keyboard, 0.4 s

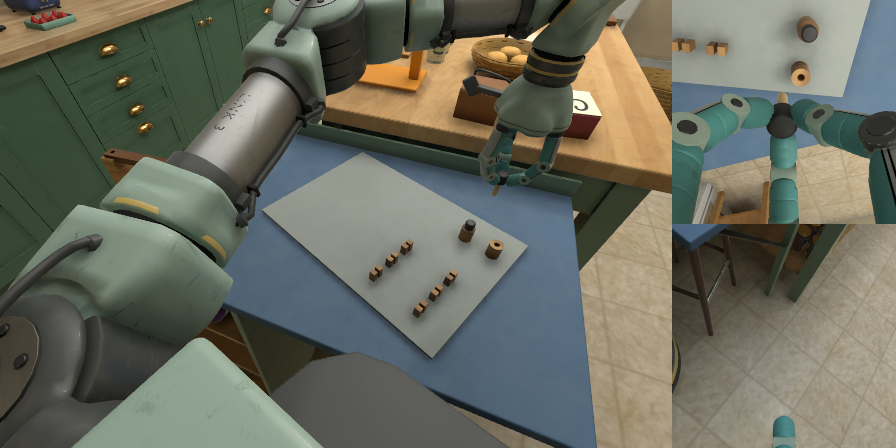R 505 323 -139, -2 56 83, 99 15 -8, 142, tips 0 -82 147, 71 41 147, -71 41 147. L 261 321 415, 0 100 0, 19 0 98, 12, tips 0 13 146, 13 -8 146, -12 -7 146. Base. Head 38 46. Camera 521, 0 72 69, 100 0 0

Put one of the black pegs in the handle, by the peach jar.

L> a105 r5 w17 q7 z22 thumb 0 -8 -8 index -8 5 -13 middle 8 5 -13
